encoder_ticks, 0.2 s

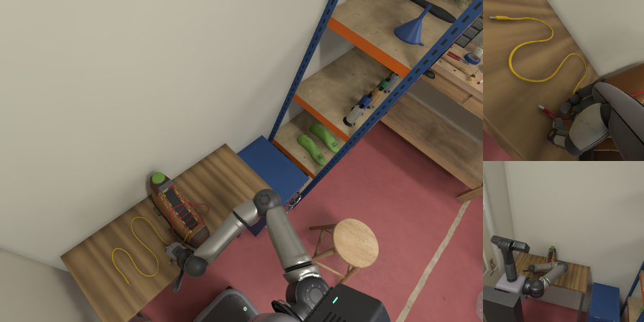R joints 90 29 64 119 38 71 -77, 442 16 11, 0 0 -100, 100 7 0, 4, tips 15 27 90, 15 52 92, 5 36 62, -8 34 55. Torso joints 783. Base. Camera 251 88 1043, 27 -46 -84, -68 -71 17
3076,2377,2779,3399,2475,2860,1171,4,15,27,90,15,52,92,5,36,62,-8,34,55,783,0,0,2048

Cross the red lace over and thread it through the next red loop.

3086,2395,2755,3392,2457,2768,1091,4,15,27,90,15,52,92,5,36,62,-8,34,56,783,0,0,2048
